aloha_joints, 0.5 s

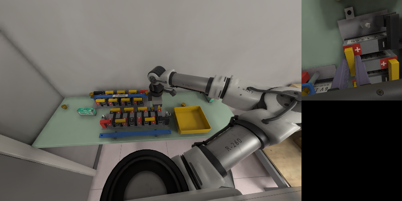R joints 77 109 -90 128 -75 79 141, 609 -78 70, 1 -1 -100, -100 3 -1, 13. Torso joints 604. Base. Head -6 48. Camera 245 -8 544, 66 -7 -75, -11 -99 0
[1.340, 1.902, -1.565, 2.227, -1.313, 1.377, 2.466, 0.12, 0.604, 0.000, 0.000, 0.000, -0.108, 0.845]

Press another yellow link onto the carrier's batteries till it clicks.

[1.342, 1.898, -1.575, 2.228, -1.315, 1.373, 2.462, 0.00, 0.602, 0.000, 0.000, 0.000, -0.108, 0.845]
